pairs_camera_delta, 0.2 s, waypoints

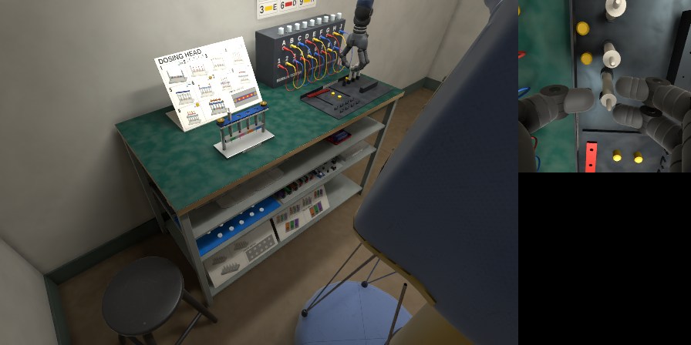R 475 -536 1427, 1 73 68, 64 52 -57, 18, tips 0 -21 159, 15 19 160, -15 19 160. Base. Camera 1474, -1 -73 -68

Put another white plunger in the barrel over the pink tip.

position x=+0 y=+0 z=+0 grip=-14 thumb thumb_x=+0 thumb_y=+6 thumb_z=+0 index index_x=+0 index_y=-8 index_z=+0 middle middle_x=+0 middle_y=-8 middle_z=+0 | base forward=+0 left=+0 turn_left=+0.0
